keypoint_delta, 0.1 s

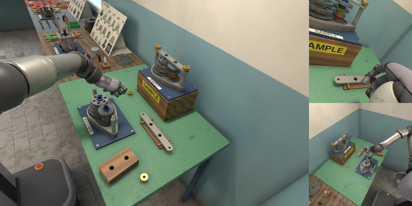R -114 466 563, 11 94 31, 98 -5 -19, 23, tips 13 14 90, 14 64 92, 5 36 62, -9 34 56. Base. Camera 636, 7 67 74, 99 -10 0

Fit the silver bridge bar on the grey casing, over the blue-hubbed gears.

R547519493494506475487506492t500500500i500500500m500500500r500500500 B500500500
